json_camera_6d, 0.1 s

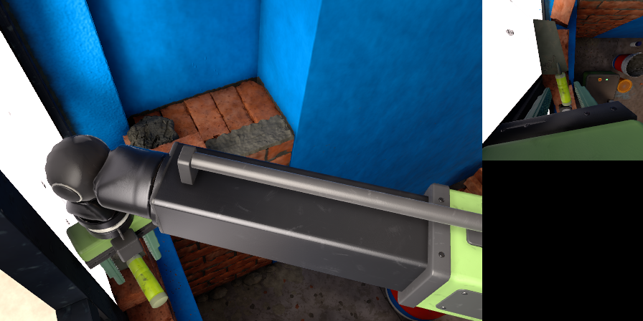R -166 162 678, 4 60 80, 80 -50 34, 55. Camera 944, 1 -55 -83
{"arm": {"position": [-0.166, 0.162, 0.678], "rotation": [-0.602, -0.625, 0.497, 0.798, -0.501, 0.336], "gripper": 0.055}}

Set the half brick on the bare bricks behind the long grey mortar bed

{"arm": {"position": [-0.170, 0.145, 0.690], "rotation": [-0.750, -0.523, 0.404, 0.660, -0.624, 0.418], "gripper": 0.055}}
